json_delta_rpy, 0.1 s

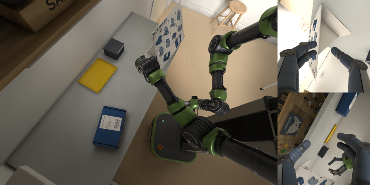R 255 -112 895, 90 0 -44, 39 49 78, 60, tips 0 -39 146, 12 38 146, -12 38 147. L 448 -341 971, -32 -75 -58, 89 -2 -46, 32, tips 0 25 146, 12 -24 147, -12 -23 146. Base. Camera 492 170 1617, -2 -39 -92, -98 -17 9

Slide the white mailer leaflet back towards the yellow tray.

{"left": {"position": {"x": -3.9, "y": -11.2, "z": 0.9}, "rotation": {"roll": -0.7, "pitch": -0.9, "yaw": -1.6}}}
